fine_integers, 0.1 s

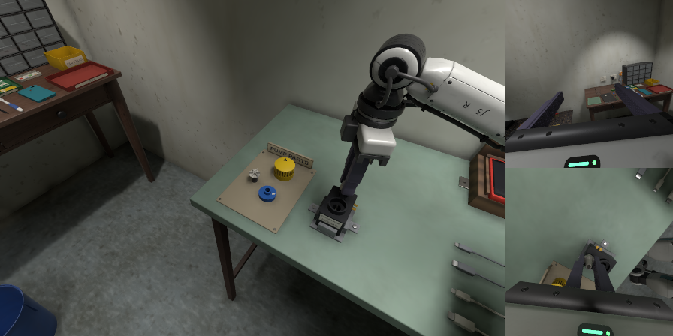R 451 -289 89, 0 0 -100, -92 38 0, 22. L 217 643 468, 76 65 -7, 65 -76 0, 128. Base. Head -12 45. Camera 150 -17 488, 69 -15 -71, -21 -98 0
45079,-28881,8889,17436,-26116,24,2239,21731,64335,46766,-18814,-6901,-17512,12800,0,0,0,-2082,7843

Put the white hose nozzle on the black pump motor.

45098,-28889,8896,17434,-26096,-8,3439,21740,64334,46755,-18815,-6899,-17513,12800,-6,1,0,-2077,7843
